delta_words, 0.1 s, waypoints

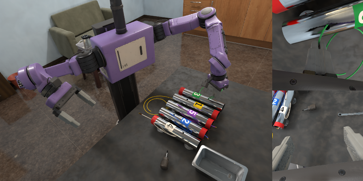R -248 428 400, 66 71 -25, -35 0 -94, 94. L 346 650 654, 12 99 3, -34 1 94, 2. Base. Camera 737, -9 65 75, 99 13 0

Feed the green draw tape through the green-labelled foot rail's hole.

R right 1 tipaway 0 L left 11 down 6 away 2 tipaway 1 cw 1 tipright 2 close 1 B500500500
